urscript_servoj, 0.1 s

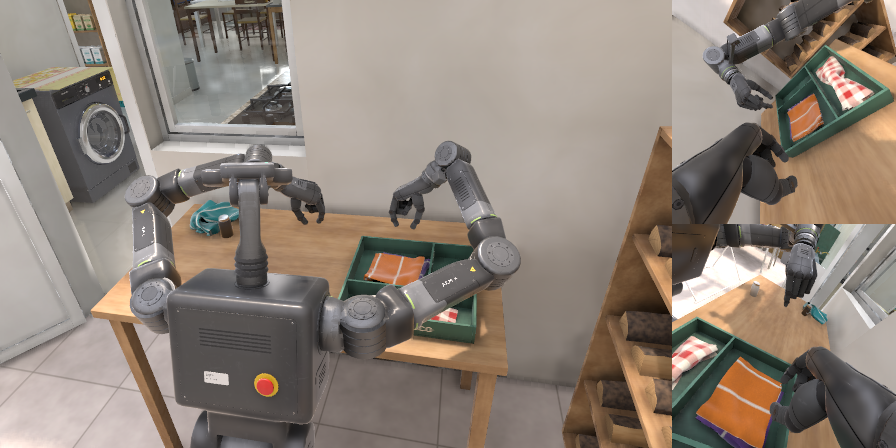R joints 113 54 -66 79 124 -99 -43, 532 -270 917, -15 5 -99, 12 99 3, 17, tips 15 24 124, 15 70 125, 7 43 74, -10 40 66, -21 39 59. L joints 129 31 -79 107 103 -63 -3, 483 -22 943, 22 -3 -97, -14 99 -6, 12, tips 15 -28 125, 16 -65 125, 6 -44 74, -10 -40 66, -22 -39 60. Torso joints 91. Base. Camera -551 -347 1605, 82 21 -53, 20 -98 -6
servoj([1.9744, 0.9424, -1.1518, 1.3704, 2.1698, -1.7300, -0.7582]) # right
rq_move(209) # right
set_thumb([0.015, 0.024, 0.124]) # right
set_index([0.015, 0.070, 0.125]) # right
set_middle([0.007, 0.043, 0.074]) # right
set_ring([-0.010, 0.040, 0.066]) # right
set_little([-0.021, 0.039, 0.059]) # right
servoj([2.2577, 0.5413, -1.3858, 1.8727, 1.8017, -1.1028, -0.0600]) # left
rq_move(224) # left
set_thumb([0.015, -0.028, 0.125]) # left
set_index([0.016, -0.065, 0.125]) # left
set_middle([0.006, -0.044, 0.074]) # left
set_ring([-0.010, -0.040, 0.066]) # left
set_little([-0.022, -0.039, 0.060]) # left
set_torso([0.091])
set_base([0.000, 0.000, 0.0000])

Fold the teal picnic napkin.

servoj([1.9678, 0.9503, -1.1467, 1.3844, 2.1911, -1.6816, -0.6508]) # right
rq_move(210) # right
set_index([0.015, 0.069, 0.125]) # right
set_middle([0.006, 0.043, 0.074]) # right
servoj([2.2531, 0.6991, -1.3730, 1.9483, 1.7779, -1.1065, -0.0089]) # left
set_thumb([0.014, -0.027, 0.125]) # left
set_little([-0.021, -0.039, 0.060]) # left
